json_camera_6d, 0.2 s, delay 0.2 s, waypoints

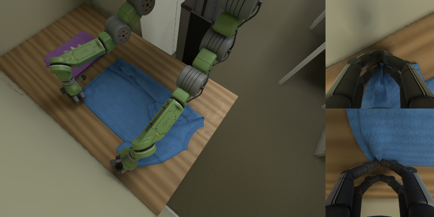R -479 -50 927, -13 53 84, 79 57 -24, 0, tips 18 -8 144, 18 7 143, -18 5 143, -18 -5 143. L -199 270 776, -52 53 67, -37 -85 38, 0, tips 18 3 147, 18 -6 148, -18 -2 146, -18 14 146. Base. Camera 1576, 1 -41 -91
{"right": {"position": [-0.479, -0.050, 0.927], "rotation": [0.606, -0.627, 0.490, 0.786, 0.569, -0.243], "gripper": 0.000, "thumb": [0.018, -0.008, 0.144], "index": [0.018, 0.007, 0.143], "middle": [-0.018, 0.005, 0.143], "ring": [-0.018, -0.005, 0.143]}, "left": {"position": [-0.199, 0.270, 0.776], "rotation": [-0.774, 0.049, -0.632, -0.367, -0.848, 0.383], "gripper": 0.000, "thumb": [0.018, 0.003, 0.147], "index": [0.018, -0.006, 0.148], "middle": [-0.018, -0.002, 0.146], "ring": [-0.018, 0.014, 0.146]}, "base": [0.000, 0.000, 0.000]}

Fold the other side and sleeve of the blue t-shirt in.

{"right": {"position": [-0.477, -0.051, 0.927], "rotation": [0.607, -0.627, 0.488, 0.785, 0.567, -0.249], "gripper": 0.000, "thumb": [0.018, 0.016, 0.130], "index": [0.018, -0.026, 0.121], "middle": [-0.018, -0.027, 0.121], "ring": [-0.018, 0.026, 0.121]}, "left": {"position": [-0.199, 0.263, 0.771], "rotation": [-0.777, 0.053, -0.627, -0.366, -0.848, 0.382], "gripper": 0.000, "thumb": [0.018, -0.029, 0.125], "index": [0.018, 0.039, 0.112], "middle": [-0.018, 0.037, 0.114], "ring": [-0.018, -0.028, 0.119]}, "base": [-0.001, 0.000, 0.000]}
